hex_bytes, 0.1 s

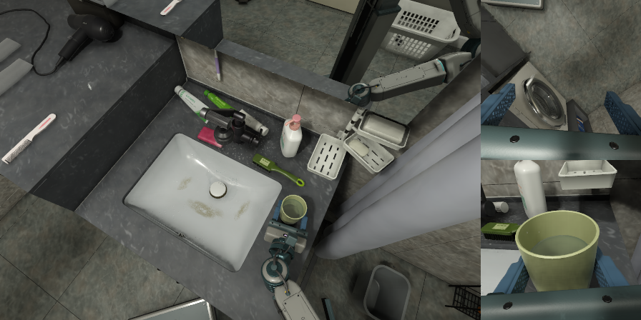R 143 766 207, 33 28 90, 94 -1 -34, 68. L -813 440 -22, 0 100 0, -96 0 -26, 110. Camera 824, -2 90 44, 100 2 0

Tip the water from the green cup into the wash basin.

8157507E17F28018217C28007FA7FE800800800000
